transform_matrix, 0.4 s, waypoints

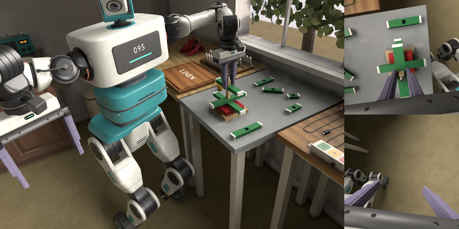R 289 -418 252, 0 0 -100, 0 -100 0, 128. L 289 332 134, -1 0 -100, -34 -94 0, 28. Base. Camera 831 -490 653, -63 55 -55, 71 70 -11
right matrix: 1.000 0.000 0.001 0.289 0.000 -1.000 0.000 -0.418 0.001 0.000 -1.000 0.252; gripper: 0.128
left matrix: 0.940 -0.341 -0.006 0.289 -0.341 -0.940 0.001 0.332 -0.006 0.001 -1.000 0.134; gripper: 0.028
base: 0.000 0.000 0.000

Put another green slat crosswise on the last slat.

left matrix: 0.943 -0.333 0.003 0.289 -0.333 -0.943 -0.001 0.332 0.003 0.000 -1.000 0.086; gripper: 0.000
